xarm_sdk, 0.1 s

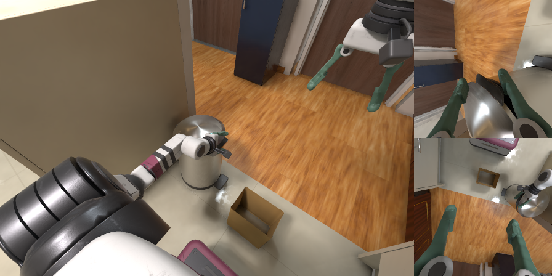R 527 27 393, 0 0 -100, 0 100 0, 100. L 544 306 7, 81 -5 -58, -56 -35 -75, 60. Camera 111 49 609, 51 41 -75, 63 -78 0
right.set_servo_cartesian([526.7, 27.5, 393.2, -180.0, 0.0, -180.0])
right.set_gripper_position(850)
left.set_servo_cartesian([544.4, 306.0, 7.0, -127.7, -18.0, -79.8])
left.set_gripper_position(513)

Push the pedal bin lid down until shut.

right.set_servo_cartesian([526.5, 27.1, 393.3, -180.0, 0.0, -180.0])
left.set_servo_cartesian([544.4, 304.7, -0.1, -128.2, -17.1, -80.6])
left.set_gripper_position(512)
